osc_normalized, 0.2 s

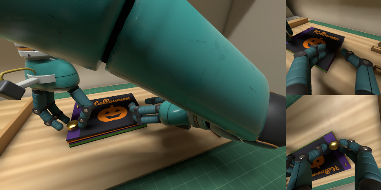R 438 63 57, -2 0 -100, 40 92 -1, 31, tips 0 -25 145, 12 24 146, -12 24 146. L 450 -114 55, 83 43 -37, 45 -89 -1, 38, tips 0 28 146, 12 -27 147, -12 -27 147. Base. Head -19 30. Camera 193 -29 246, 82 -28 -50, -32 -95 0

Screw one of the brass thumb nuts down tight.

[-0.001, -0.001, -0.003, 0.000, -0.004, 0.043, 0.50, 0.000, 0.000, 0.000, 0.000, 0.000, 0.000, 0.000, 0.000, 0.000, 0.000, 0.000, 0.000, 0.000, 0.000, 0.000, 0.39, 0.000, 0.000, 0.000, 0.000, 0.000, 0.000, 0.000, 0.000, 0.000, 0.000, 0.000, 0.000, 0.000, 0.000]
